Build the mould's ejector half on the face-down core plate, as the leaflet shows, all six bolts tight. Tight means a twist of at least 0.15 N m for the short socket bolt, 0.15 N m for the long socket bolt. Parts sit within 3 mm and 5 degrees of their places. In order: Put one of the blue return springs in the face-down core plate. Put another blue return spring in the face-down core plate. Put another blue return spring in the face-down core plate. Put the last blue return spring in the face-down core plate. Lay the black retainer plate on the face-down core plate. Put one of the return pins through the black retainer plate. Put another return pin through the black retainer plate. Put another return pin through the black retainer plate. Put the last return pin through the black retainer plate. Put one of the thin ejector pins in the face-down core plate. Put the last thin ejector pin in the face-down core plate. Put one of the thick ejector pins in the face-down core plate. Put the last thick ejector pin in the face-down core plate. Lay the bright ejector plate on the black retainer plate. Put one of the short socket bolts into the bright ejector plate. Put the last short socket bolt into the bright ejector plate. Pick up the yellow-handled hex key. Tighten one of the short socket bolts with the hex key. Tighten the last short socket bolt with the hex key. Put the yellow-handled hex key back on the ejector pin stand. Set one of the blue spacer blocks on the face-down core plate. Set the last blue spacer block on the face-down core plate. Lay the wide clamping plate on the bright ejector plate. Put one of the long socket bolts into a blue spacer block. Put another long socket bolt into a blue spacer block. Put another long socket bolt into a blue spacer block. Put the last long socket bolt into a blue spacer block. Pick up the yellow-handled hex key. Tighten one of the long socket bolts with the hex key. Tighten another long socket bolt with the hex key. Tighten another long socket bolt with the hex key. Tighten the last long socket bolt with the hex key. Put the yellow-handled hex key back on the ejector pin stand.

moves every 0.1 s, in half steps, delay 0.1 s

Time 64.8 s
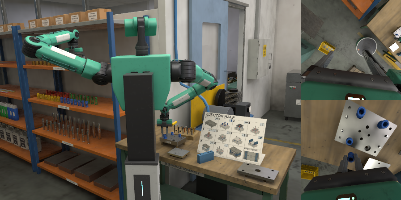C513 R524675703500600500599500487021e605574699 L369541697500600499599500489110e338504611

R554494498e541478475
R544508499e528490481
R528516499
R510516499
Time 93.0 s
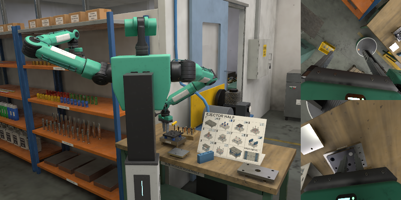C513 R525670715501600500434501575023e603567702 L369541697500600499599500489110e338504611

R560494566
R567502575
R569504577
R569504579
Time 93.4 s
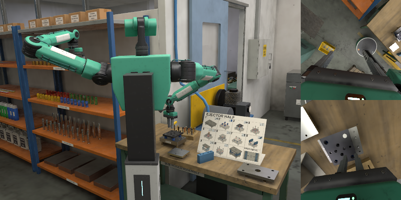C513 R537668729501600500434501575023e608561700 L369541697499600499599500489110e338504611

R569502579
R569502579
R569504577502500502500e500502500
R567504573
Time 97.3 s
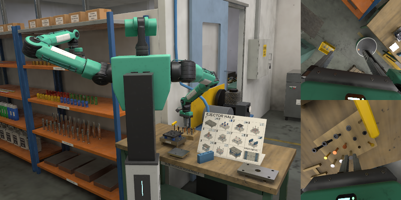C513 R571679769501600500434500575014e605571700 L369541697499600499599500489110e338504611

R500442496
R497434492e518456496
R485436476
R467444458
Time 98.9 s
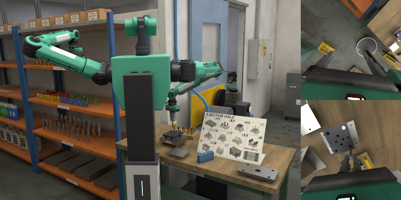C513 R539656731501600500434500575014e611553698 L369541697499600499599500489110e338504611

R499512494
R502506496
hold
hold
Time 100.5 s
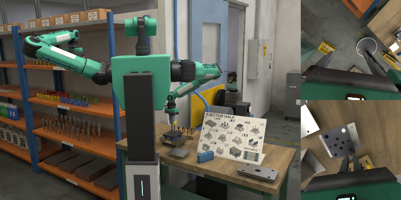C513 R538662730501600499434501575014e610557699 L369541697500600499599500489110e338504611

R502510496
R502508498
R502508498
R502510498
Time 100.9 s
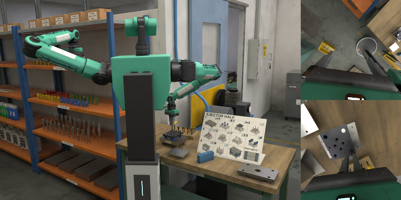C513 R538664730501600499434501575014e609558699 L369541697499600499599500489110e338504611

R502510498
R502510498
R502508498
R502508498
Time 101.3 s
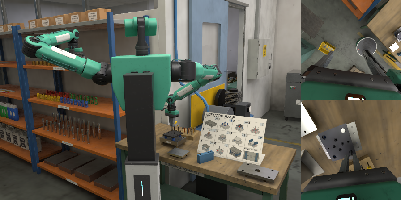C513 R538666730501600499434501575014e609560700 L369541697499600499599500489110e338504611

R502510498
R502510498
R502508498
R502508498
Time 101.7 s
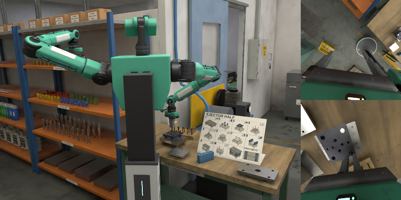C513 R538669730501600499434501575014e608561700 L369541697499600499599500489110e338504611

R502510498
R502510498
R502510498
R502508498
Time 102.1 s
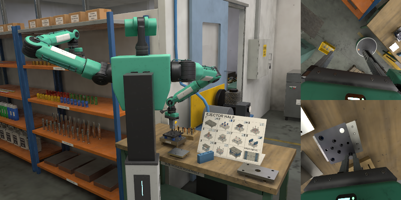C513 R538672730501600499434501575014e607563700 L369541697499600499599500489110e338504611

R500508498
R500510500
R502510500
R502508498
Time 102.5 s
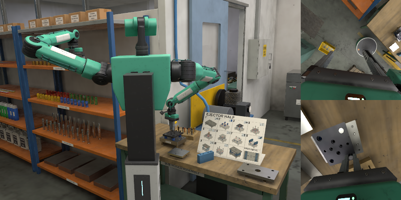C513 R538674730501600499434501575014e607564700 L369541697499600499599500489110e338504611

R502508498
R502508498
hold
hold
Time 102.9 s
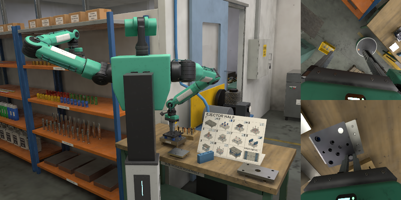C513 R538676730501600499434501575014e606566700 L369541697499600499599500489110e338504611

hold
R502498498500500500510
R502498498500500500509
hold
hold
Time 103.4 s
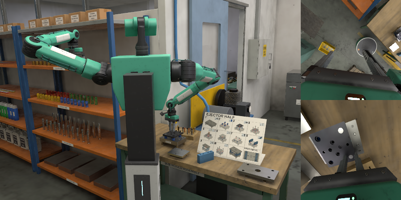C513 R538676730501600499434501575023e606566700 L369541697500600499599500489110e338504611

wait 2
R500488498
R504474500
R517462510
R535462524e517468494
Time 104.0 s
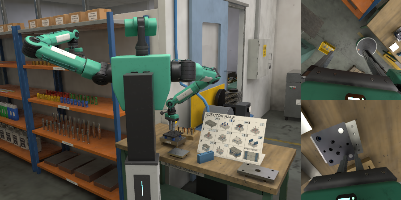C513 R538673730501600499434501575023e607564700 L369541697500600499599500489110e338504611

R557480544
R573500558
R582510565
R584510567
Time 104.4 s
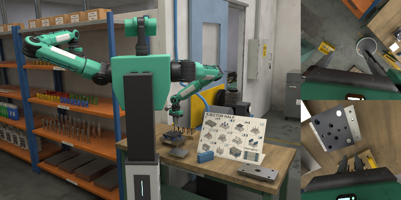C513 R549669739501600499434501575023e612560697 L369541697500600499599500489110e338504611

R586510567502500500500
R580508563
R573508558
R562508549
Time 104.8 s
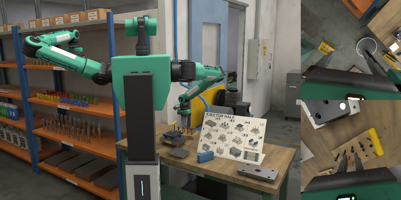C513 R569671756500600499434501575023e614563695 L369541697499600499599500489110e338504611

R549512539
R538516530
R524520515502500500500
R511518505
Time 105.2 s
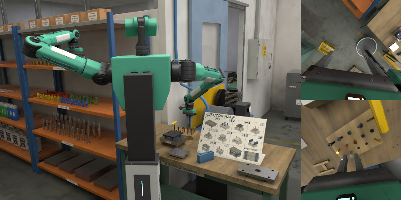C513 R578674763501600499434501575023e613566695 L369541697499600499599500489110e338504611

R504512500
R502506500
hold
hold
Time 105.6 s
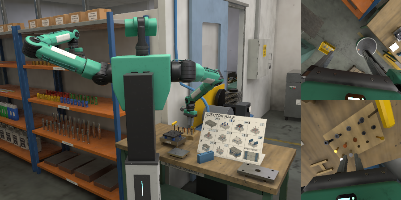C513 R580677764501600500434501575023e612568696 L369541697499600499599500489110e338504611

hold
hold
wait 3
R502508498
R502518498
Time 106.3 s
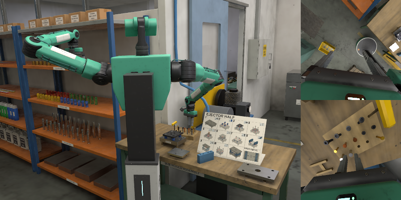C513 R580678764501600500434501575023e612568696 L369541697499600499599500489110e338504611

R500520498
R500516498
R502508498
hold
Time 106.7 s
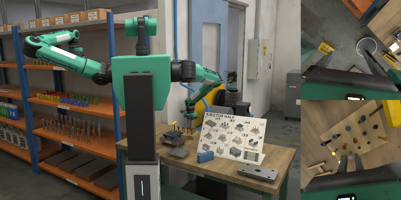C513 R580682764501600500434501575023e610571696 L369541697499600499599500489110e338504611

hold
R502498496500500500477
hold
hold
hold
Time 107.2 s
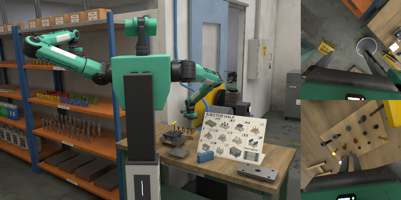C513 R580682764501600500434501575014e610571696 L369541697499600499599500489110e338504611

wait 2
R502486498
R502472498e504480504
R500462498
R500456498
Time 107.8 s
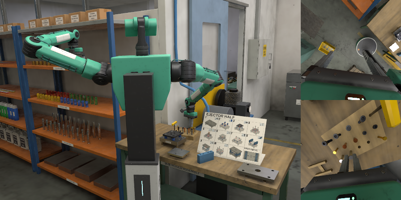C513 R580679764501600500434501575014e611569696 L369541697499600499599500489110e338504611

R502442498
R499430494
R487430475
R473442457
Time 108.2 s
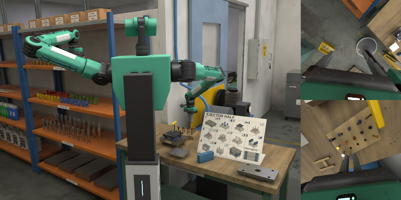C513 R579665764501600500434500575014e617559693 L369541697499600499599500489110e338504611

R460464436
R451482421e515476488
R446490416
R444490414
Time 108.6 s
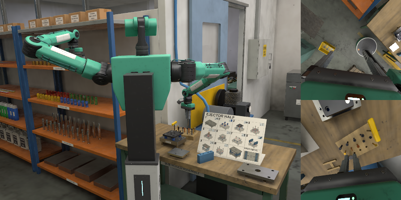C513 R571659752501600500434501575014e621554690 L369541697499600499599500489110e338504611

R443494412
R443492412
R443492412
R443492412e496502504
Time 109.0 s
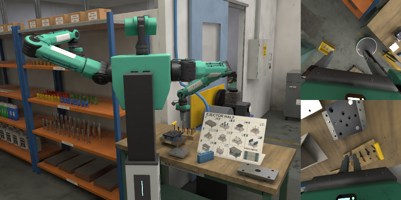C513 R558657733501600500434500575014e623552688 L369541697499600499599500489110e338503611

R446492416e489500511
R448490417
R453492425
R460496434
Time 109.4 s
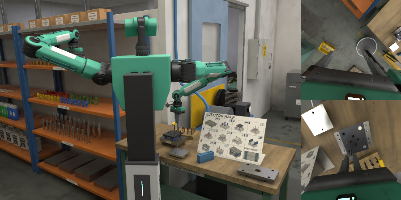C513 R546655715501600500434500575014e622553690 L369541697499600499599500489110e338504611

R468502447
R475508461
R485514476
R494516487
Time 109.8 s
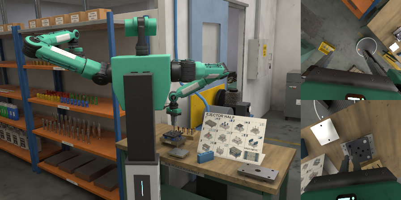C513 R538656703500600500434500575014e618557692 L369541697499600499599500489110e338504611

R502512496
R502506498
hold
hold
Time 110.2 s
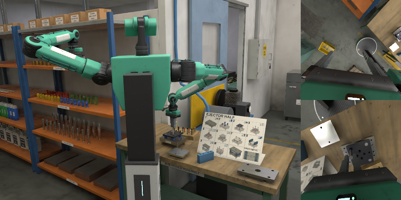C513 R538659703500600500434500575014e618559692 L369541697499600499599500489110e338504611

hold
hold
R502500498
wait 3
R502500498
R502504496
R500508496
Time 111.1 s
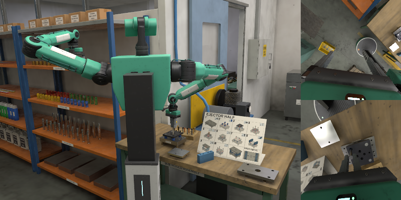C513 R537659703500600500434500575014e618559692 L369541697499600499599500489110e338504611

R500510498
R502510498
R502510498
R502510498
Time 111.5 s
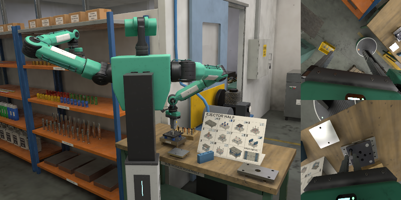C513 R537662702501600500434501575014e617560693 L369541697499600499599500489110e338504611

R502510498
R502508498
R502508498e493502505
R502510498e493498507
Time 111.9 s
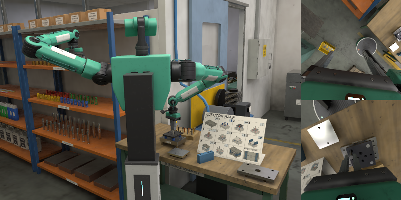C513 R537664702501600500434500575014e617562693 L369541697499600499599500489110e338504611

R502510498e494506503
R502510498
R502510498
R502508498
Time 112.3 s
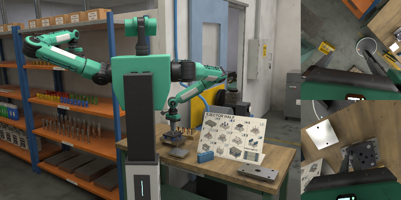C513 R537666702501600500434500575014e616563693 L369541697500600499599500489110e338504611

R502508498
R502510498
R502510498
R502510498
